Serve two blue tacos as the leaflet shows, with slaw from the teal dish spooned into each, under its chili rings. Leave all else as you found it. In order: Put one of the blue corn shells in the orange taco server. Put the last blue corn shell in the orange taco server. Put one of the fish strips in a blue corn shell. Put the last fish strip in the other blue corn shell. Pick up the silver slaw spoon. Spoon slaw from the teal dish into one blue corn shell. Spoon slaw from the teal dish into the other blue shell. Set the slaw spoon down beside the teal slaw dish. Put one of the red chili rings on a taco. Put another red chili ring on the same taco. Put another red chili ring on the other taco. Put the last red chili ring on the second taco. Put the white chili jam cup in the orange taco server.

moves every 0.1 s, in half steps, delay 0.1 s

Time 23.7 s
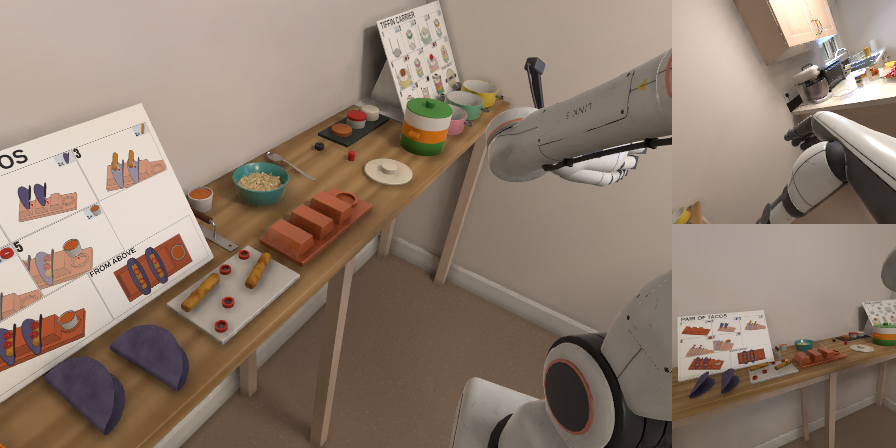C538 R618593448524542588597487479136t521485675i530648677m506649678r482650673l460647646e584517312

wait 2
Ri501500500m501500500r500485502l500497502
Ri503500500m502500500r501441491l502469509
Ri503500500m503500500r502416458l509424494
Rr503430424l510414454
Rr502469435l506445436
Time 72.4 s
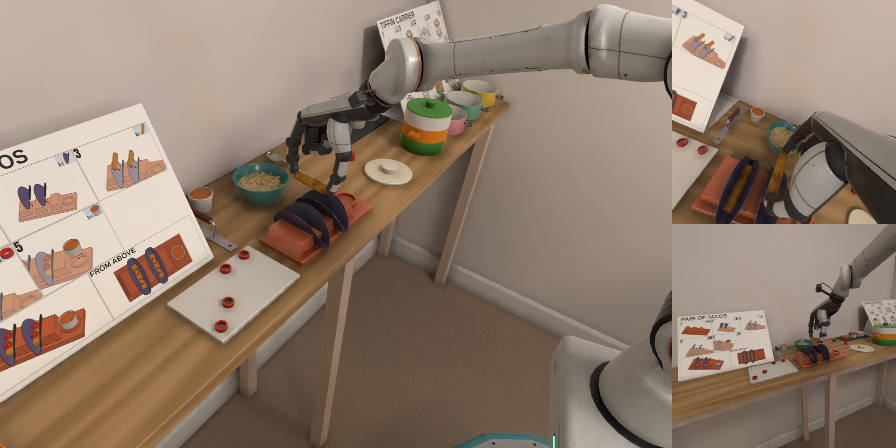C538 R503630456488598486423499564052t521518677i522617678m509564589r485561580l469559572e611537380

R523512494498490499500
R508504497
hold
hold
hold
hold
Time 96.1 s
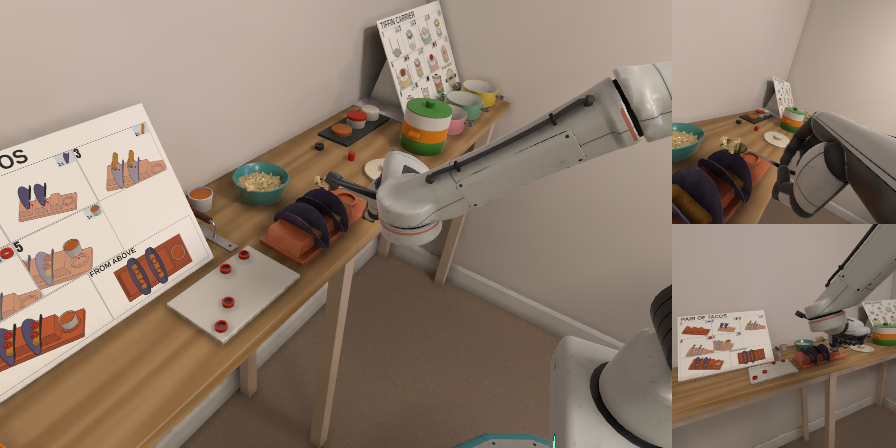C538 R531635445483585550540460583000t525555655i527576657m509562594r486559584l469557576e613533362

R502500501
R502500501
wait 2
R500486504493498487500
R497476510486496475500
R496472512484494471500
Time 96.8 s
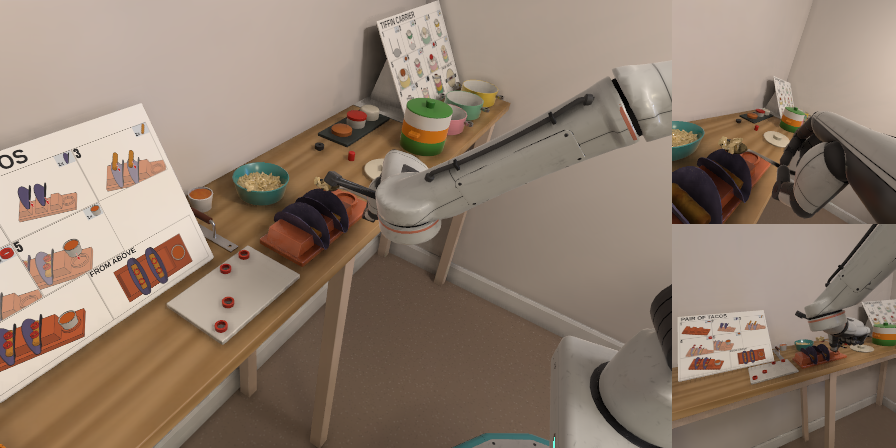C538 R531635445486587548538460583000t525555655i527576657m509562594r486559584l469557576e613533363

R496474512482494470500
R498474512482494470500
R496474512484494471500
R496476512484494471500
R494474511484494469500
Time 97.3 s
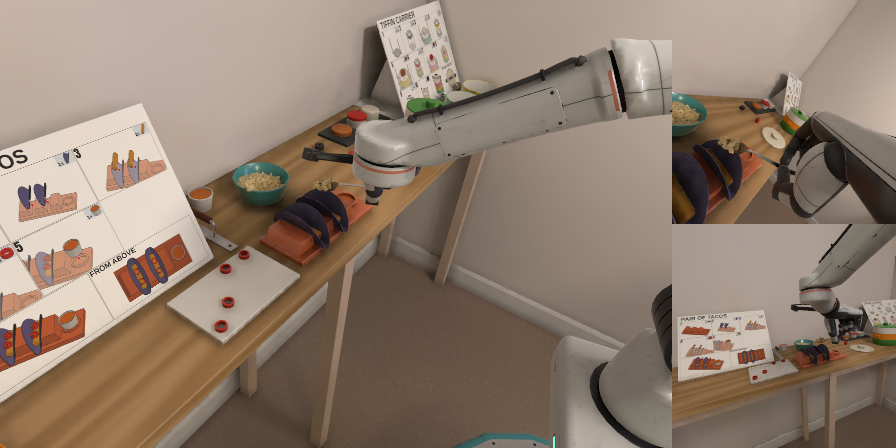C538 R531629448510594532523466591000t525555655i527576657m509562594r486559584l469557576e611534365

R492476511486496470500
R488478510487496468500
R485480508488498467500
R481480506490498468500
R482484504493500474500
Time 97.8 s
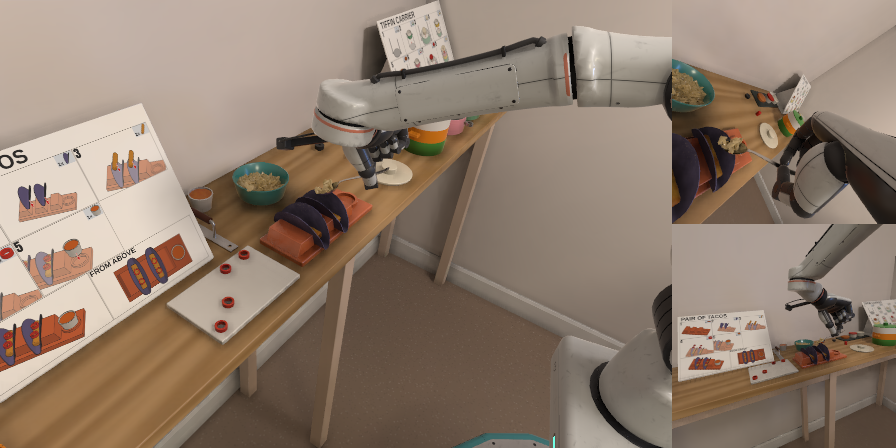C538 R529622450540590519510476597000t525555655i527576657m509562594r486559584l469557576e597541371

R489488503497500480500
R495494502499500488500
hold
hold
hold
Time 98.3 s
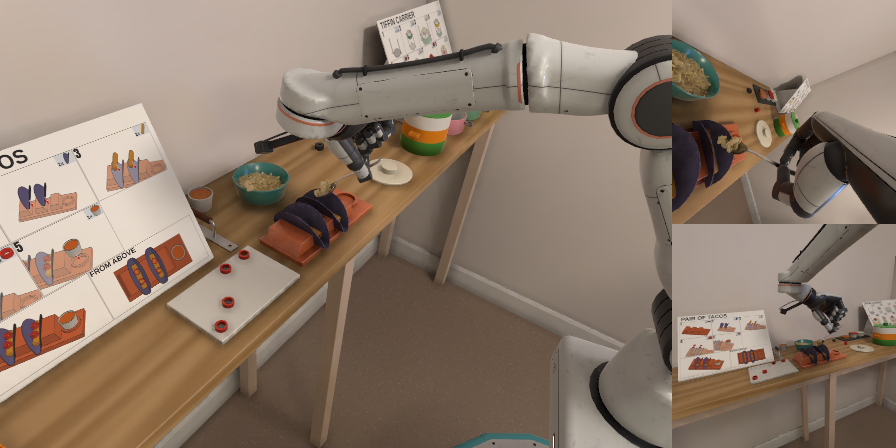C538 R527620450551585516507477597000t525555655i527576657m509562594r486559584l469557576e591544372

R495492502497500489500
R487486504492500476500t501503499
R479486505493500469500
R479486505493500469500m500501499r499500499l500501499
R478486507493498469500i500496497
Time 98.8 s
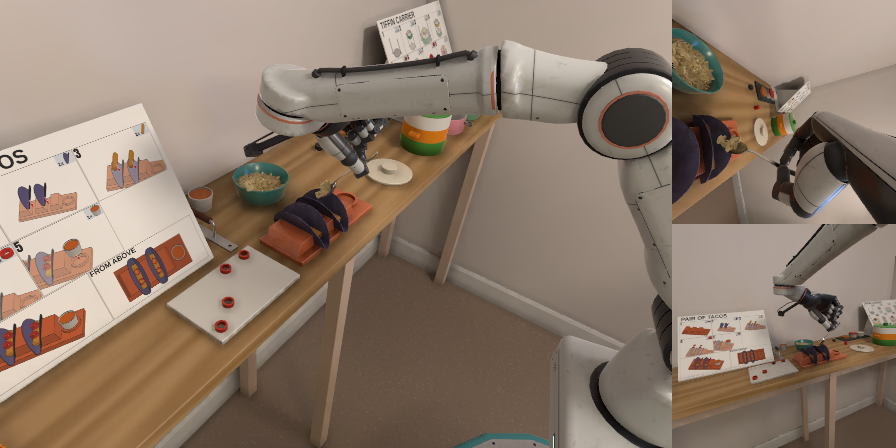C538 R525617451562577513504480598000t525555655i527576657m509562594r486559584l469557576e584550375

R476488508492498469500t500502499
R474490507492500469500i500496498l501500500
R474492507493500469500m500499501r500500501l501500501
R479494505496500473500i501497498l501499501
R487496504497500480500m500499502
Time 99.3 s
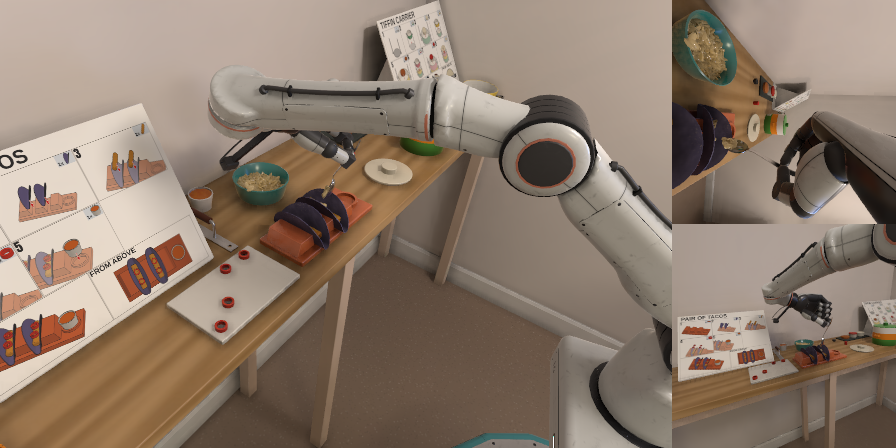C538 R519613452581558508499488599000t525555655i526576657m509563593r485559583l469558575e568568380

R494496503497500489500r500500501
Rl501500501
hold
hold
hold
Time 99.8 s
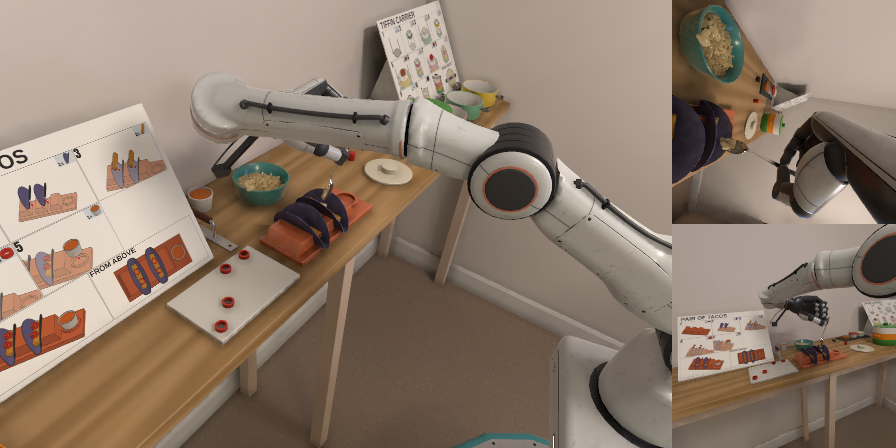C538 R517612453586550507498490599000t525555655i527576657m509562595r486559585l469557577e563577381

hold
R498498499500490496500
R494496499500480491500
R489494499501474489500
R488494501500470491500
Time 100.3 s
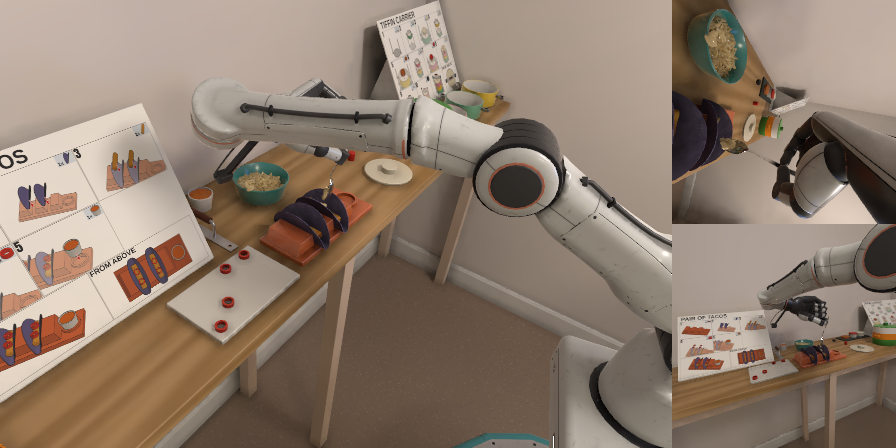C538 R516612453587547513490490599000t525555655i527576657m509562595r486559585l469557577e564574379

R488496501500468491500
R488496501500468491500
R485496499499470488500
R481498497499476484500
R475502496502486479500
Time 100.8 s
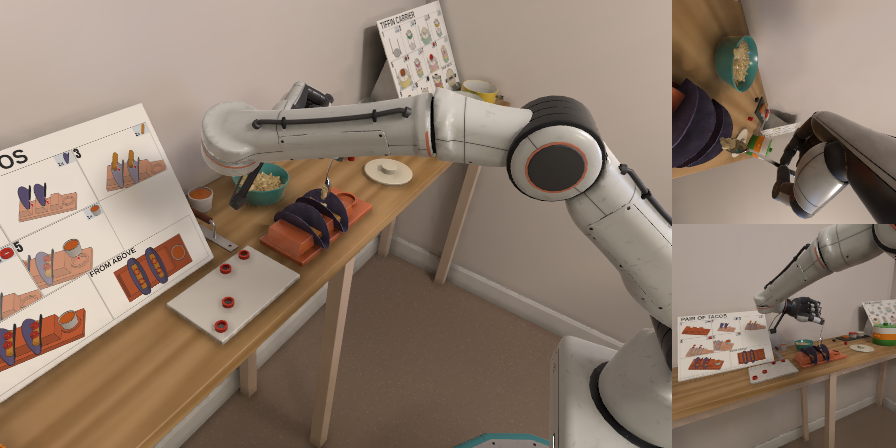C538 R512610455585537537463493593000t525555655i527576657m509562595r486559585l469557577e570564374

R471504496504494475500
R475504496503498477500
R486502497502498483500m500500501r500499501
R494500499503500490500
R500498500502500496500
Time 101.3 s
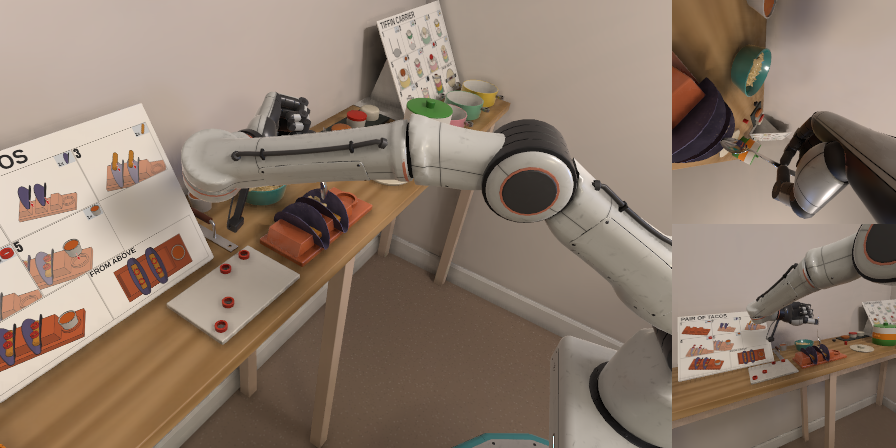C538 R506611454588519543456500590000t525555655i527576657m509562595r486559585l469557577e563572373

hold
hold
hold
hold
R504498500499500502500
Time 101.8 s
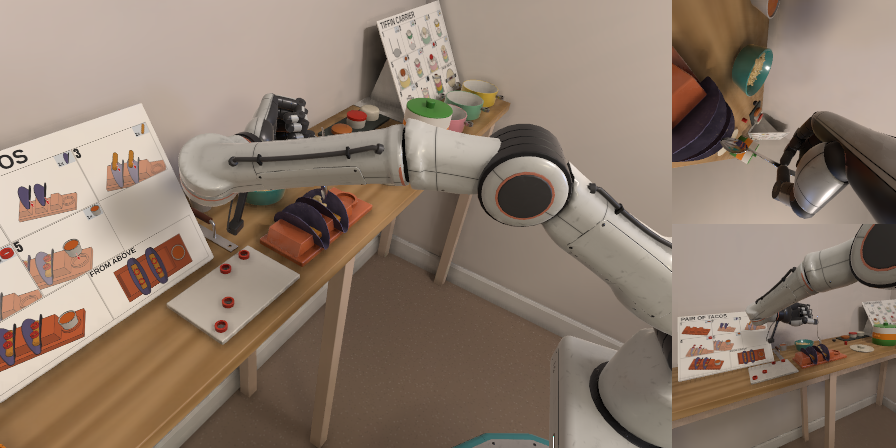C538 R505610454588517544456500590000t525555655i527576657m509562596r486558586l470557577e563573373

R514492503498500512500
R527488505497500523500
R537484506495500531500
R540484505493500535500
R542484506492500537500
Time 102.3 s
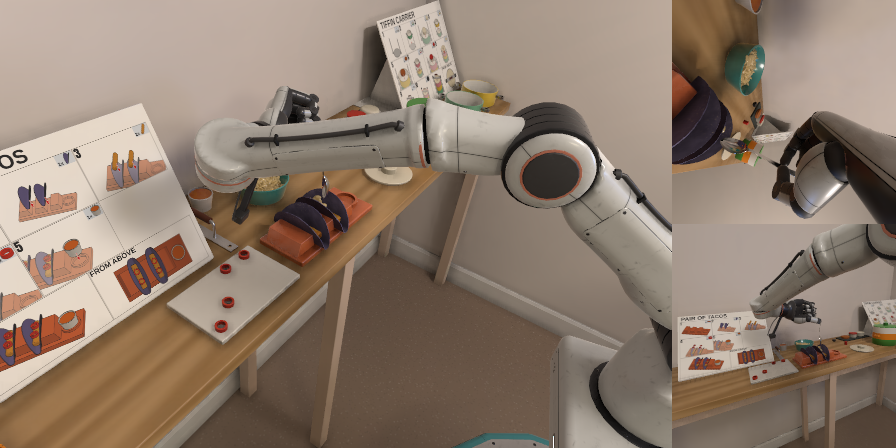C538 R510610455585530543456496590000t525555655i527576657m509562596r486558586l470557577e569564373

R541486508492500537500
R531488514493498535500
R517492523492494532500
R491504543491488525500
R467512564491482518500
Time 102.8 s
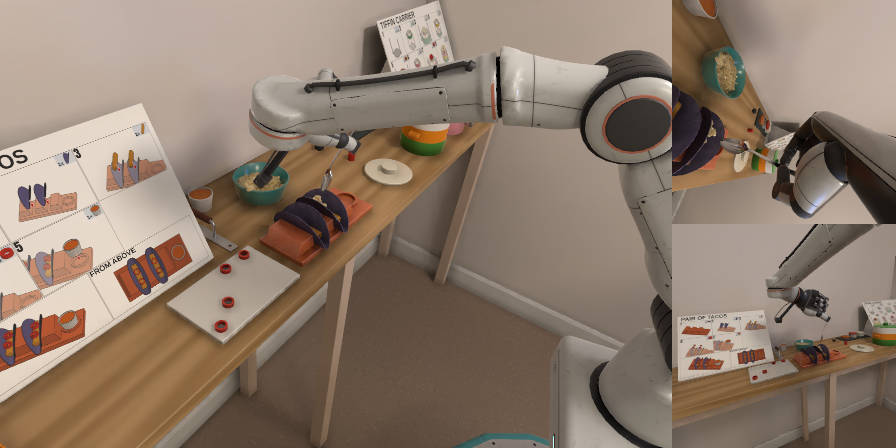C538 R517608458570557542457487589000t525555655i527576657m509562596r486558586l470557577e586548372

R449518575490478515500
R446518578490476515500
R447520580490474515500
R447518580492474516500
R447518580493474517500
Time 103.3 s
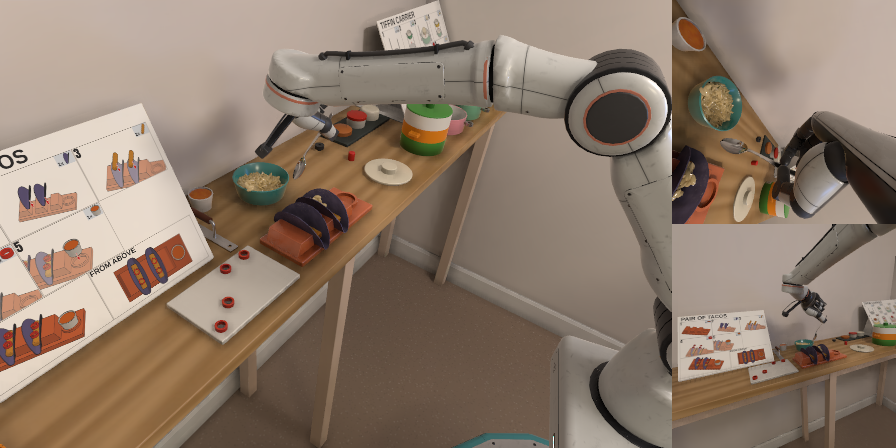C538 R504614478554570547443490581000t525555655i527576657m509562596r486558586l470557577e584551380

R447516576493474517500
R459512562495478513500
R472508544497484510500
R486502522
hold
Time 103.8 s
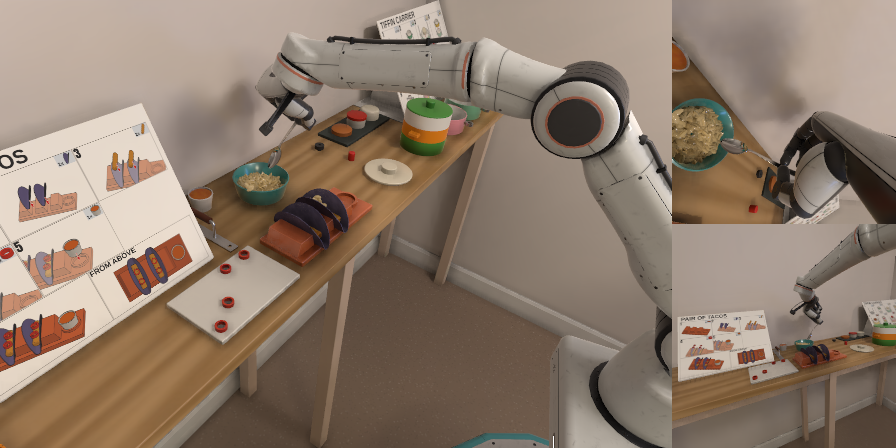C538 R491619496537578550430488570000t525555655i527576657m509562596r486558586l470557577e581558390

hold
R503498499501498503500
hold
hold
hold
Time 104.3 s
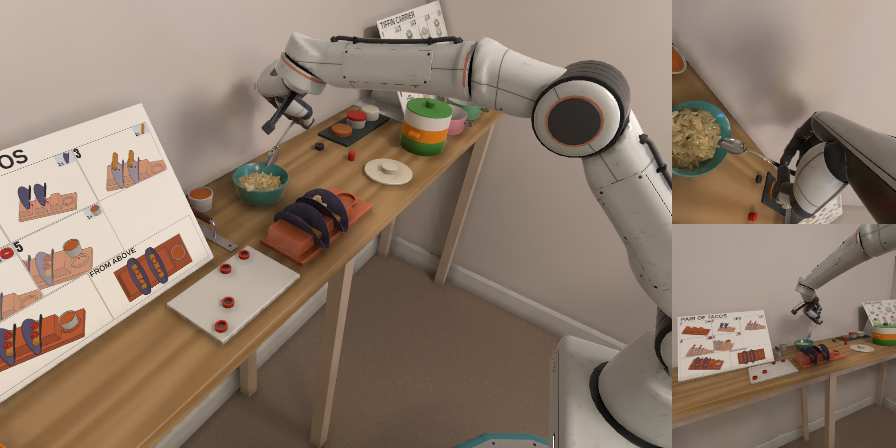C538 R490619497535579551429487569000t525555655i527576657m509562596r486558586l470557577e582558390

hold
hold
R501498498
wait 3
R500518496499502497500t501504498i500496498
R498538495500502496500m500501500r500501499
R497550494501502494500
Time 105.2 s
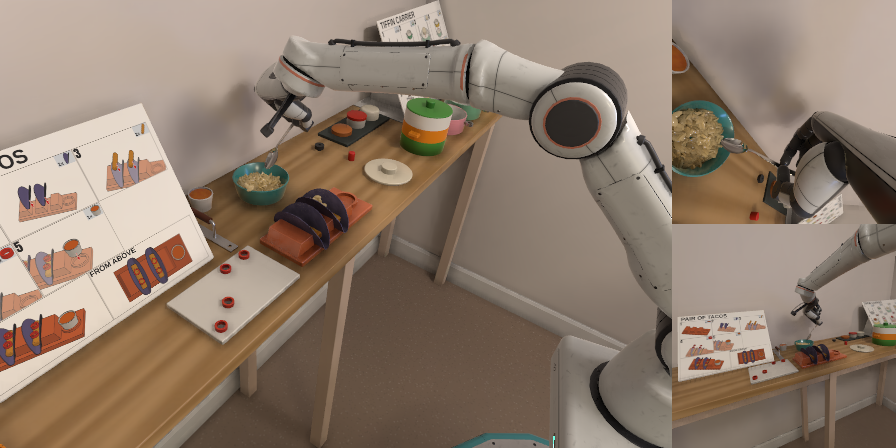C538 R490622497536578550429488569000t525555654i526576657m509562596r486558586l470557577e581558390

R497546494499504497500
R495540493495504504500
R493532492489502512500
R497532494484500518500
R499532497482500522500
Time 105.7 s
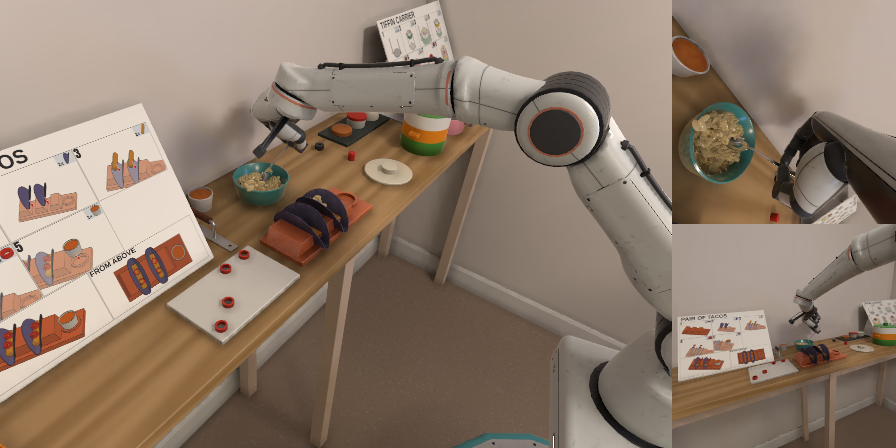C538 R488634495534582546431489572000t525555654i526576657m509563595r486559585l470557577e578562391

R504534502483500520500
R507534504486500518500
R507524504485500519500
R504512500482500522500
R504504500480500526500
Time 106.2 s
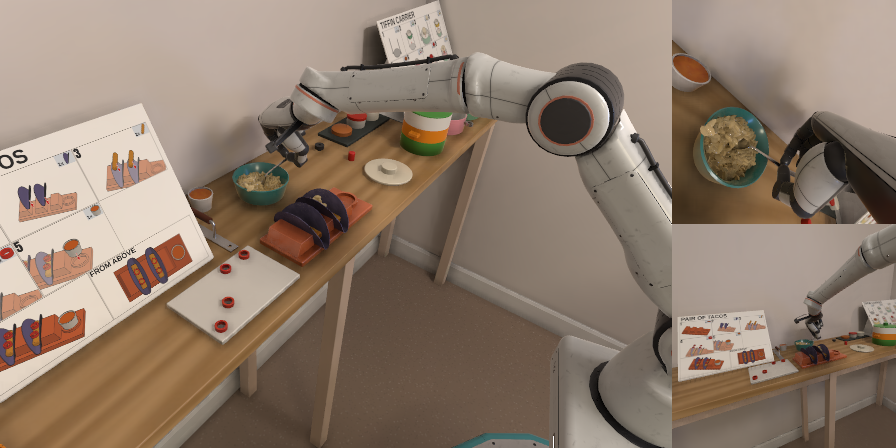C538 R487643495516594531434488574000t525555654i526577657m509563595r486559585l470557577e584559395

R504502500477500526500
R505500503477500526500
R505502503479500527500
R506504501479500527500
R507502504478500525500
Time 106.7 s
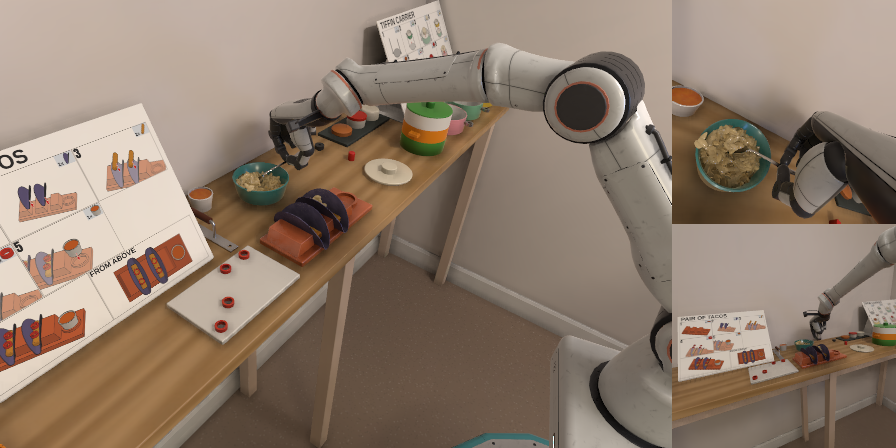C538 R487645494495599513436487576000t525555654i526576657m509563595r486559585l470557577e589557398

R509502505477500526500
R509504505479500527500
R510502507480500526500t500502499
R510498507478500525500
R513494509477500526500
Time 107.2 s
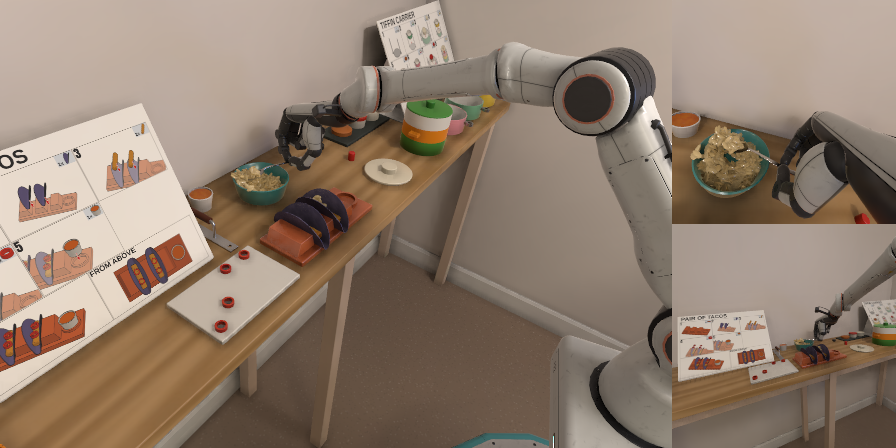C538 R488647495471595492440488579000t525555654i526576657m509563595r486559585l470557577e595556403

R515488510479500527500
R511488508485500519500
hold
hold
hold
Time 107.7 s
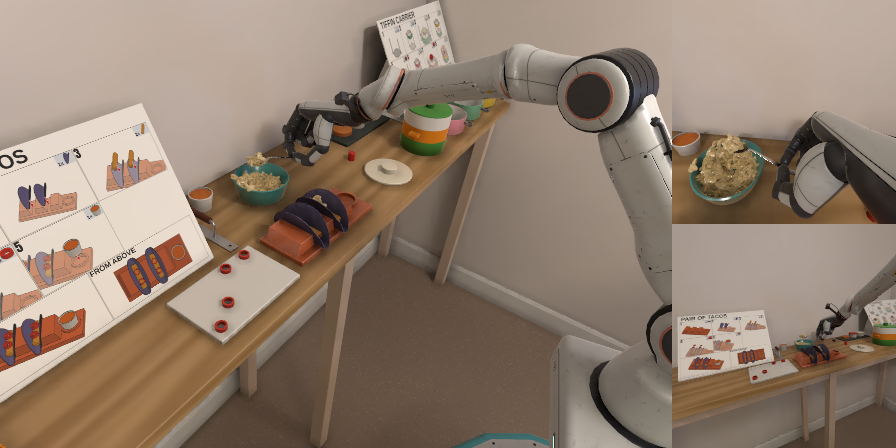C538 R489645496459589483441488580000t525555654i526576657m509563595r486559585l470557577e598557407

hold
hold
R500464491500506500500
R500428482503512499500
R500408475503514499500
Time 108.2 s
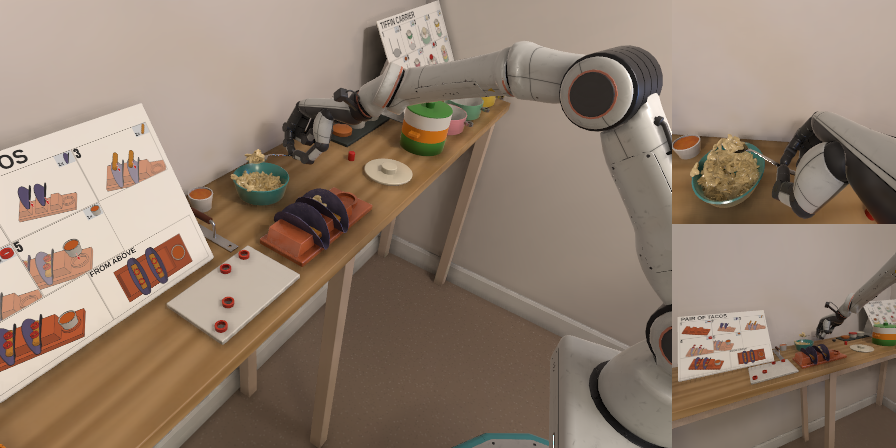C538 R489638495458589485445488583000t525555654i526576657m509563595r486559585l470557577e599553403

R501414471504516497500
R507418465504518497500
R512422455504520497500
R520432449503522495500
R522442446503522495500
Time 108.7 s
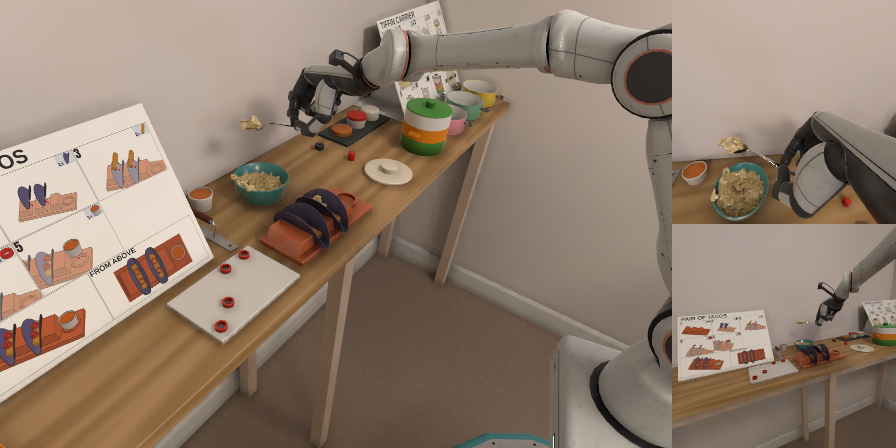C538 R490619486457590494459486590000t525555654i526576657m509563595r486559585l470557577e604544391

R528458442503522495500
R532470438505522496500
R537480434505524496500
R542494429503524495500t500502500i501495497
R546510429503524495500
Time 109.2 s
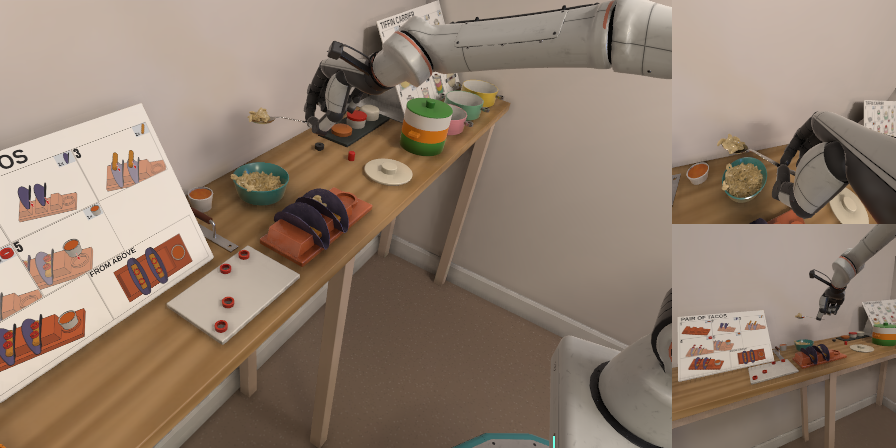C538 R499610471459591507479483596000t525555654i526576657m509563595r486559585l470557577e614535375

R549522428503522495500
R550530431502522496500
R549536437502520496500
R548544439502516496500
R546550443500514496500
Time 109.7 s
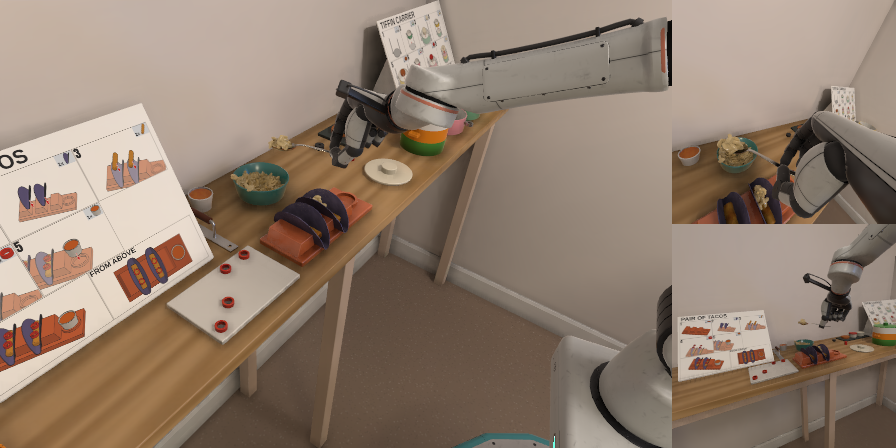C538 R511618454463591518499480598000t525555654i526576657m509563595r486559585l470557577e624531364

R544556446500514496500
R545560449500514496500
R541556456500512496500
R532546465499508497500
R524532476499506497500
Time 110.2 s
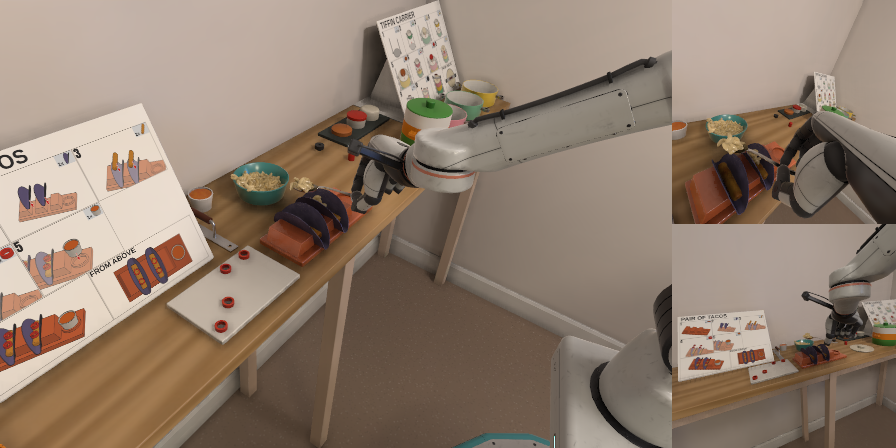C538 R522632440468592523511479597000t525555654i526576657m509563595r486559585l470557577e627530360

R513514489
hold
hold
hold
hold
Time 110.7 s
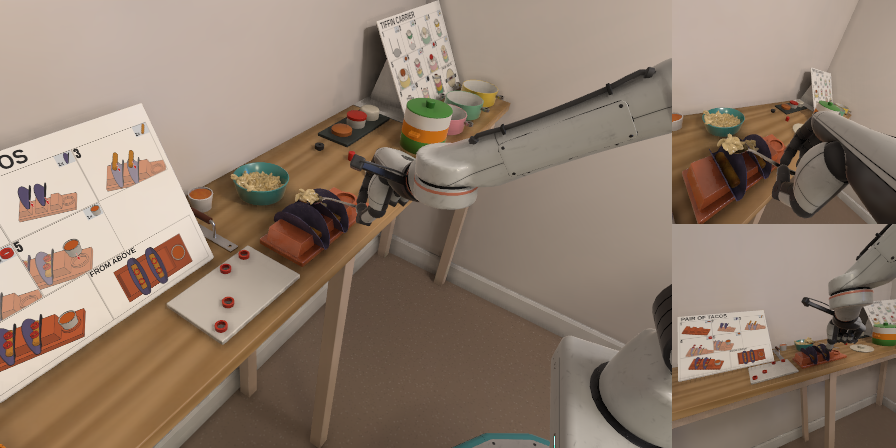C538 R524635438469592524512479597000t525555654i526576657m509563595r486559585l470557577e627530360

hold
hold
R502500501
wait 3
R497488501502500488500
R493478501501500473500
R491474500499500468500
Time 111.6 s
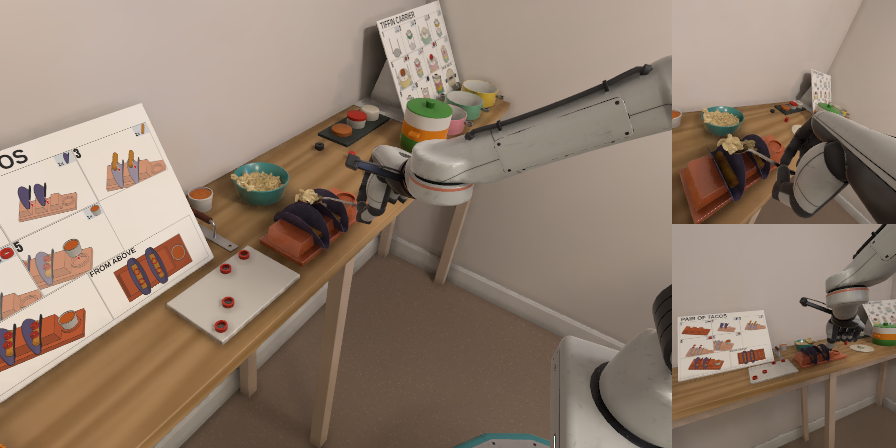C538 R524634438475594524511478597000t525555654i526576657m509563595r486559585l470557577e626530360

R492476498500500466500
R494476499500498466500
R493476501500498466500
R491476500500500466500
R489478499500500466500
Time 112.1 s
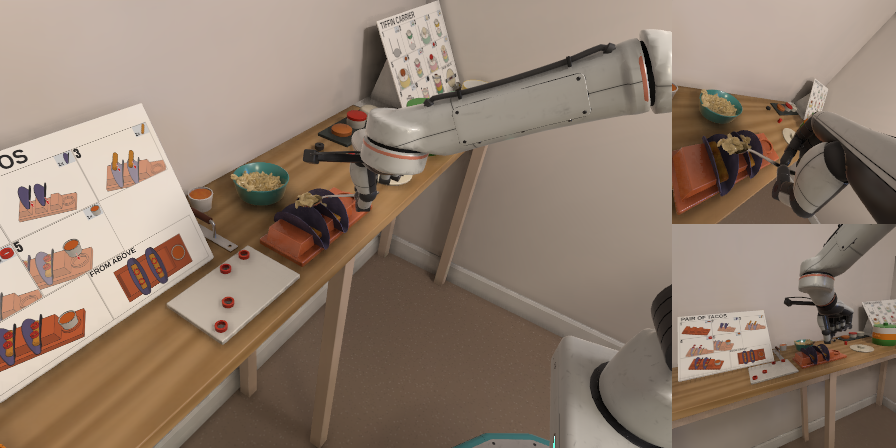C538 R524628438506597523503477597000t525555654i526576657m509563595r486559585l470557577e616532362

R488478501500500466500
R487480502500500466500
R483480502498500465500
R479482501497500467500
R481486501499500472500
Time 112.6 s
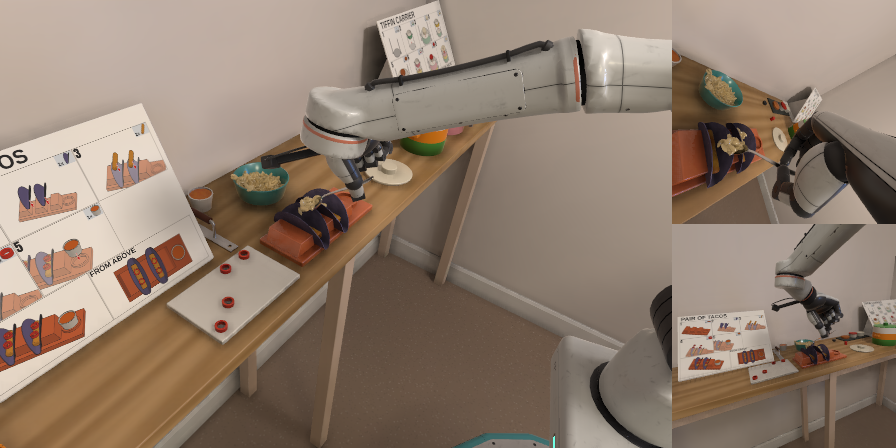C538 R521622438537590521496479598000t525555655i526576657m509563595r486559585l470557577e601538366

R489490503499500479500
R496492503
R500496500499498497500
hold
hold
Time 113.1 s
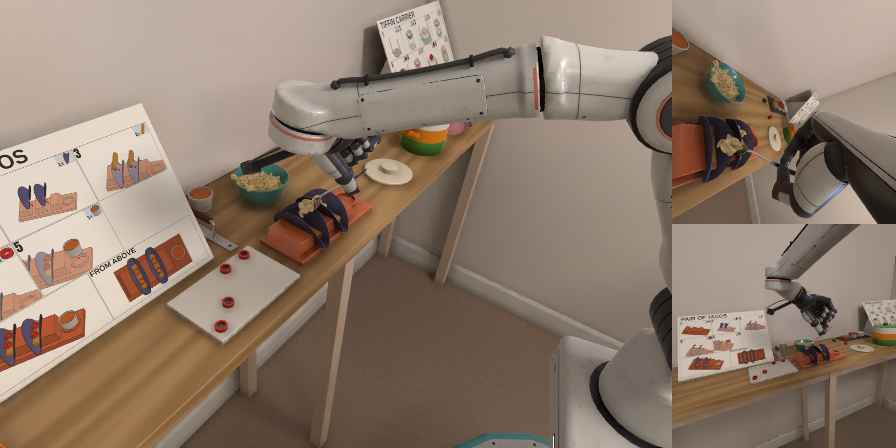C538 R519620438548585521493480598000t525555655i526576657m509563595r486559585l470557577e592543367

hold
R493492501499500488500
R486486502500500475500t499502499m500500499r500500499l500500499
R478486502498500470500m500500498r500500498
R478486502498500470500l500501498
